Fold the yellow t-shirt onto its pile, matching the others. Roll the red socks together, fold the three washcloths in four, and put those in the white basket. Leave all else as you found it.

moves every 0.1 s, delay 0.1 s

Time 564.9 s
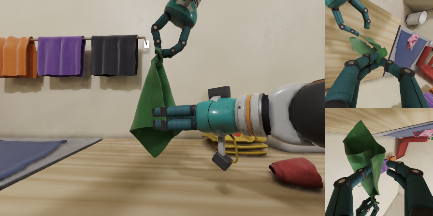C500 R503506325427507568431501427034t500474645i512525646m488525647e619497272 L500463341453588496413453483000t500509645i512493645m488493645e481426287 E506500

hold
R502500504
R503499508
R500499509
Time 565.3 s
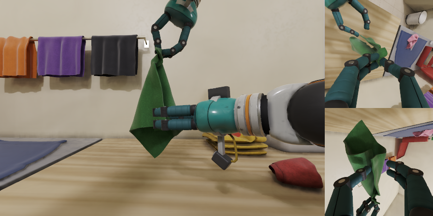C500 R503506326428507569431501427034t500474645i512525646m488525647e619497272 L500463341453588496413453483000t500509645i512493645m488493645e481426287 E506500

R496499507
R493500506
R491500506
R490500506
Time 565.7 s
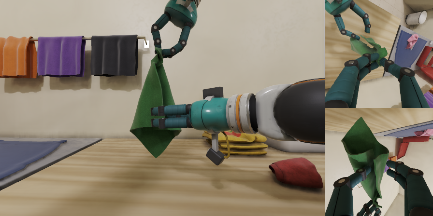C500 R501506329427507568431501427034t500474645i512525646m488525647e617497274 L500463341453588496413453483000t500509645i512493645m488493645e481426287 E506500

R490500507
R490500506
R491499505t500503500i500497500m500496500
R494499503t500503499m500497499
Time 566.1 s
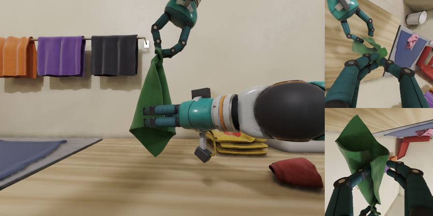C500 R497506332427507568431501427034t500474645i512525646m488525647e613498278 L500463341453588496413453483000t500509645i512493645m488493645e481426287 E506500

R497500500t500503500m500497500
Rt500504500i500495500m500495500
R499500498t500508500i500492500m500492500
R498500498t500501500i500499500m500499500
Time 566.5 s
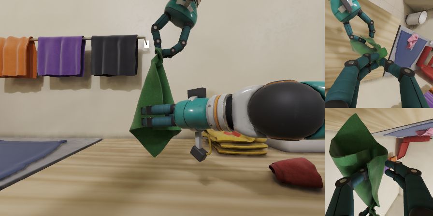C500 R495506332428507568431501427025t500478645i512521646m488521647e611498279 L500463341453588496413453484000t500509645i512493645m488493645e481426287 E506500

R498500498t500505499i500495499m500496499
R498500498t500504500i500495500m500495500
Rt500504500i500496500m500496500
R499500499t500503501i500496501m500496501
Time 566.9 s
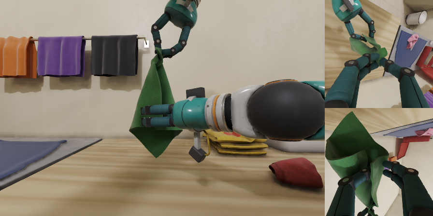C500 R494506332427507568431501427014t500484645i512515646m488515646e611498280 L500463341453588496413453483000t500509645i512493645m488493645e481426287 E506500

Rt500503501i500496500m500495500
Rt500504500i500495500m500495500
Rt500505500i500494500m500494500
Rt500505500i500495500m500495500
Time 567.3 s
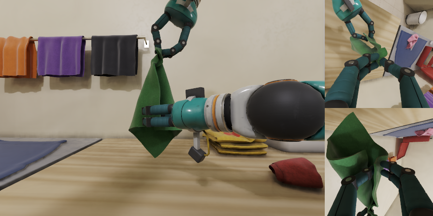C500 R494506331427507568431501427006t500487645i512510647m488510647e611499280 L500463341453588496413453483000t500509645i512493645m488493645e481426287 E506500

Rt500505500i500495500m500495500
Rt500505500i500494500m500494500
Rt500506500m500494500
Rt500502499i500493499m500493499
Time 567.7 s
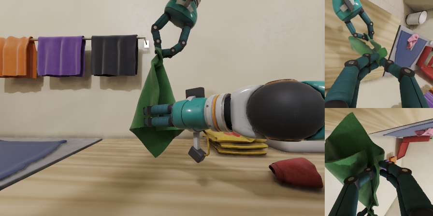C500 R494506331427507568431501427000t500490647i512507648m488507648e611499280 L500463341453588496413453483000t500509645i512493645m488493645e481426287 E506500

Rt500509497i500493497m500492497
Rt500515493i500488494m500487494
Rt500520490i500485492m500485492
Ri500486493
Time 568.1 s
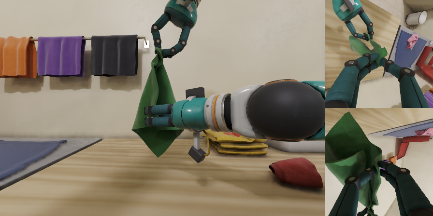C500 R494506331427507568431501427000t500491647i512505648m488505648e611499280 L500463341453588496413453483000t500509645i512493645m488493645e481426287 E506500

hold
hold
hold
hold
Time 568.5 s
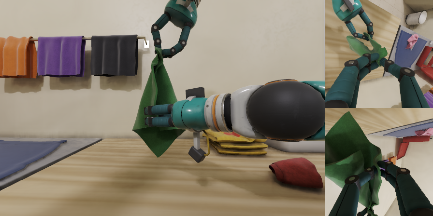C500 R494506331427507568431501427000t500492646i512504647m488505648e611499280 L500463341453588496413453484000t500509645i512493645m488493645e481426287 E506500

hold
hold
hold
hold
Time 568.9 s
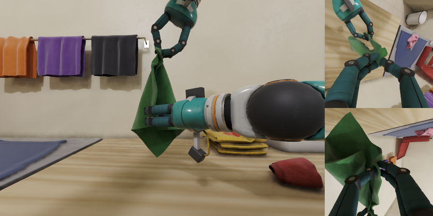C500 R494506331427507568431501427000t500492646i512504647m488505648e611499280 L500463341453588496413453483000t500509645i512493645m488493645e481426287 E506500

hold
hold
hold
hold
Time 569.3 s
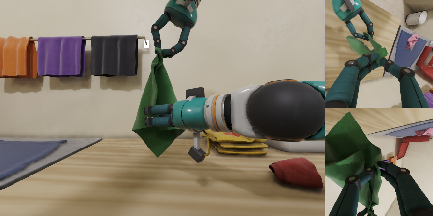C500 R494506331427507568431501427000t500492646i512504647m488505648e611499280 L500463341453588496413453483000t500509645i512493645m488493645e481426287 E506500

hold
hold
hold
hold
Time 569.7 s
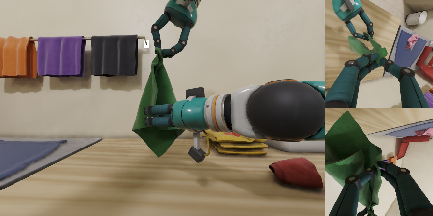C500 R494506331427507568431501427000t500492646i512504647m488505648e611499280 L500463341453588496413453483000t500509645i512493645m488493645e481426287 E506500

hold
hold
hold
hold
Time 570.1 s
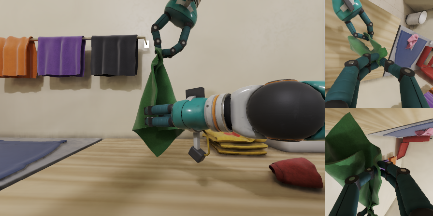C500 R494506331427507568431501427000t500492646i512504647m488505648e611499280 L500463341453588496413453483000t500509645i512493645m488493645e481426287 E506500

R503501498499499498500 L499500499500505499500
R506502497499499497500 L498501497499511499500e484482495
R508502496499499496500 L498501496499513498500
R508502496498499495500 L498501496499512498500e480485498
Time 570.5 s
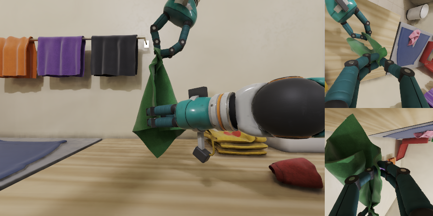C500 R496507330427510568432502426000t500492646i512504647m488505648e612496279 L499463341454589500411454493000t500509645i512493645m488493645e478422286 E506500

R509501496498498494500 L498501496499512498500e478488500
R509502496498498493500 L497502496499513498500e478490501
R510502495498498493500 L497502496500513498500e478491501
R510501494498498493500 L497502495500512498500e478493502
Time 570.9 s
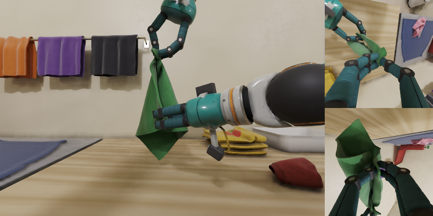C500 R500508329427519565435506425000t500492646i512504647m488505648e616489278 L498464339457590507411457511000t500509645i512493645m488493645e469416285 E506500

R511500495498498493500 L497502495499512498500e478495504
R512500495497498492500 L496502495499512499500e479497505
R512499495497498492500 L496502495499512499500
R512499495497498492500 L497503495499512498500
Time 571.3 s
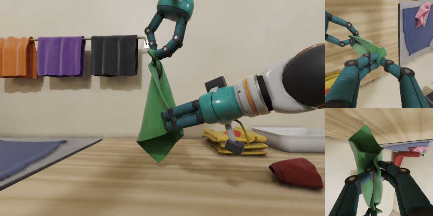C500 R505508326427529562438511422000t500492646i512504647m488505648e619478276 L497465337461591514413459528000t500509645i512493646m488493645e459414286 E506500

R513498494498498492500 L497502494499513498500e480498501
R513498494497497491500 L496502494499513498500e478502505
R512497495497497491500 L495503495499512498500e479502504
R512496495497498491500 L495503495499512498500e480502504
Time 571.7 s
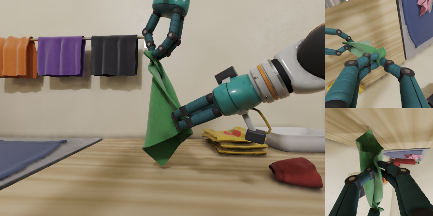C500 R511507324430540558443516420000t500492646i512504647m488505648e622466272 L496466335468593520419462545000t500509645i512493646m488493645e450413287 E506500

R513496494497497490500 L496503494499512499500e480505506
R513495495497497490500 L496503494499512499500e481505505
R512494496497497491500 L495503494499512498500e481505504
R511493495497498490500e496467489 L495503494499513498500e480508506
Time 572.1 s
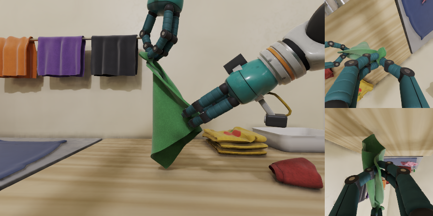C500 R517505321434552554448520417000t500492646i512504647m488505647e623453267 L494468332474594524428465560000t500509645i512493646m488493645e441414289 E506500

R511492495496498490500 L495502494499513498500t500487494
R511491496496497490500 L495503494499512499500
R511491496497497490500 L496503494499512499500
R510491496497498490500e497484492 L496503494499512498500m500509497e483508503
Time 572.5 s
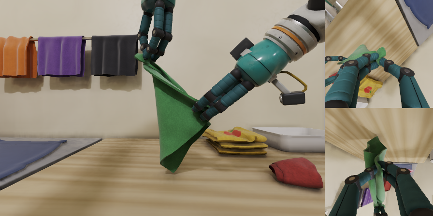C500 R522502320440564549455524414000t500492646i512504647m488505647e621440262 L492470330481594527440467573000t500508645i512492646m488493645e433417291 E506500

R509490496496498490500e498491494 L495503494499512498500e482512506
R508489496496497490500e499492496 L494503495499513499500i500510496e483510504
R507489496497497490500e498494498 L495503495499513499500m500509496
R507489496497497490500e499497500 L496503495499512498500i500511495
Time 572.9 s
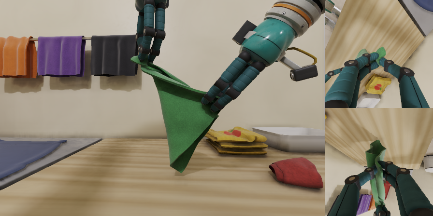C500 R526497318449574543462526411000t500492646i512504647m488505647e620435259 L491471327489595528455470584000t500508645i512492646m488493645e426420292 E506500

R507489497497498491500e499500502 L495503495499512498500
R506488497497498491500e497499503 L495503495499512499500
R505488497497497491500e495497504 L495503495499513499500
R504487497497497491500e494496505 L495503495499513499500
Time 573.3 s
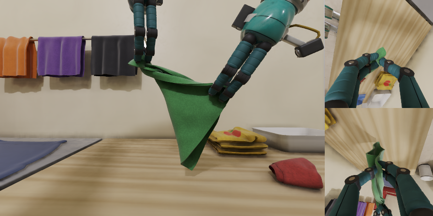C500 R529492316459583538470527408000t500492646i512504647m488505647e619434260 L489473324498596528473472592000t500508645i512492646m488493645e417423291 E506500

R503487498497498491500e493495506 L495503495499512499500
R503488499498499492500e492496507 L495503495499512499500
R502488499498498492500e492495507 L495502496499512498500
R502488499498498492500e491494507 L495503496499513498500
